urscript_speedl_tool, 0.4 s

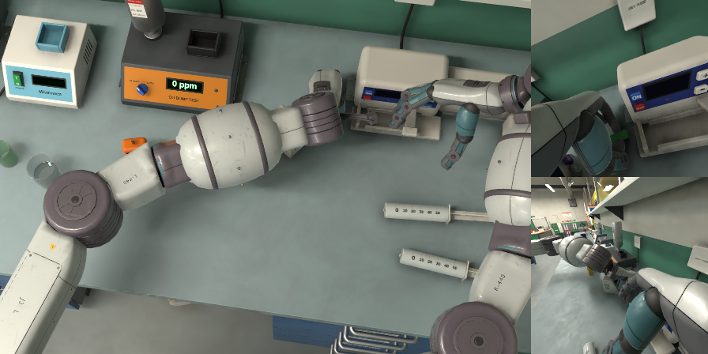R 278 1151 502, -41 81 -42, -72 0 70, 99, tips 21 -2 153, 30 117 155, 5 118 154. L 129 1313 642, 18 98 1, 7 0 -100, 5, tips 25 -39 133, 27 -74 135, 9 -54 88. Camera 1312, -1 94 35, 100 2 0

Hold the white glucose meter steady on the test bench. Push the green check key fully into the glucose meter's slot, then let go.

speedl(in_tool([0.000, 0.000, 0.000, 0.00, 0.00, 0.00]), a=5) # right
rq_move(43) # right
set_thumb([0.000, 0.000, 0.000]) # right
set_index([0.000, 0.000, 0.000]) # right
set_middle([0.000, 0.000, 0.000]) # right
speedl(in_tool([0.009, 0.033, -0.074, -0.06, 0.00, 0.33]), a=5) # left
rq_move(255) # left
set_thumb([-0.002, 0.004, 0.000]) # left
set_index([0.001, -0.001, 0.002]) # left
set_middle([0.000, 0.000, -0.013]) # left
